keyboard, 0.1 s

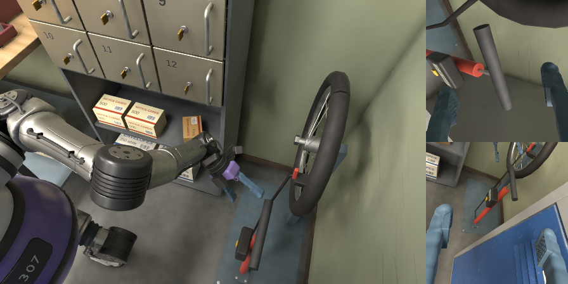R -207 600 -21, 55 53 65, 83 -27 -48, 100. L 100 777 348, 64 66 -40, 64 -74 -21, 100. Camera 1492, 0 82 57, 100 0 0

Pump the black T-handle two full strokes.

L> a4 r7 w2
